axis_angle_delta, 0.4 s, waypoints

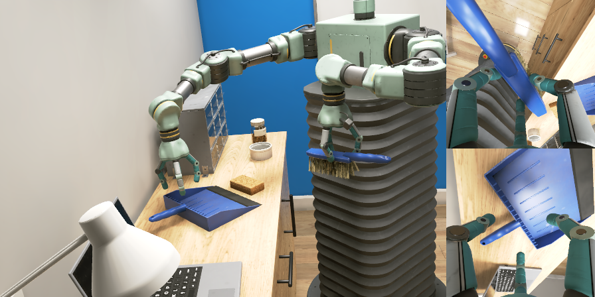R 652 -216 914, 0 9 -100, -53 84 8, 97, tips 0 -56 147, 49 29 147, -49 28 147. L 338 142 996, 0 0 -100, 100 7 0, 59, tips 0 25 148, 38 -21 146, -37 -22 147. Camera 1325 1053 1542, -52 -78 -35, -80 59 -13

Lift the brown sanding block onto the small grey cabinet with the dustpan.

right position: 0.3 0.5 -9.0; thumb: 0.0 0.1 0.0; index: 0.0 0.0 0.0; middle: 0.0 0.0 0.0
left position: 0.0 0.0 0.1; gripper: 4.4; thumb: 0.0 -1.7 -0.7; index: -0.2 1.2 -0.2; middle: 0.3 1.3 -0.2
